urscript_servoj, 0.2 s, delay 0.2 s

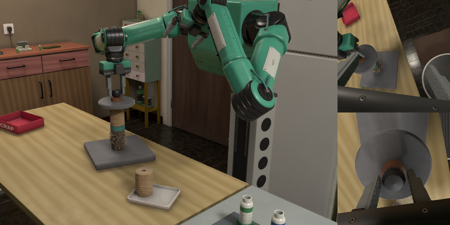R joints 74 30 -73 106 -101 102 166, 540 -90 259, -1 0 -100, -100 6 1, 43. L joints 60 33 -29 144 -86 90 -15, 345 54 459, 9 -73 -68, -89 24 -38, 110. Torso joints 733. Base. Camera 1204 1216 659, -54 -78 -32, -82 57 0
servoj([1.2856, 0.5210, -1.2803, 1.8559, -1.7679, 1.7776, 2.9053]) # right
rq_move(155) # right
servoj([1.0397, 0.5686, -0.5144, 2.5130, -1.5020, 1.5691, -0.2624]) # left
rq_move(0) # left
set_torso([0.733])
set_base([0.000, 0.000, 0.0000])

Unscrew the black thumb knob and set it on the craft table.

servoj([1.2847, 0.5223, -1.2774, 1.8573, -1.7665, 1.7781, 2.9244]) # right
rq_move(169) # right
set_base([0.000, 0.000, -0.0002])
